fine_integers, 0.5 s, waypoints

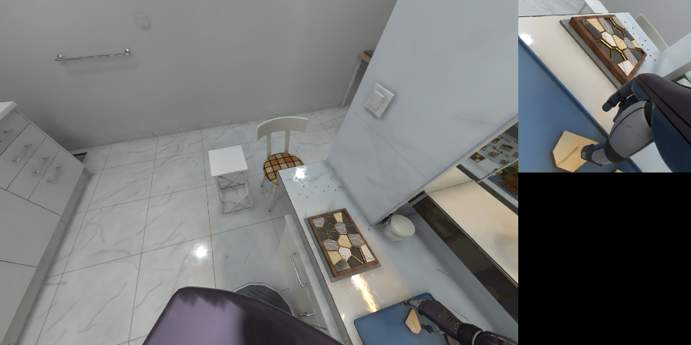R 306 -430 56, 2 2 -100, 65 76 2, 33, tips 12 8 105, 12 70 106, 6 37 62, -8 34 55, -18 33 50. Base. Camera 118 26 767, 56 25 -79, 41 -91 0
30578,-43001,5564,10815,29411,359,3281,1223,778,10470,1234,6986,10570,551,3653,6250,-797,3405,5538,-1786,3313,5013,0,0,0

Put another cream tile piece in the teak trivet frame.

28736,-44924,3932,8569,30180,359,3291,1212,788,10471,1235,7002,10570,552,3667,6204,-798,3407,5466,-1731,3324,4971,1,-7,5
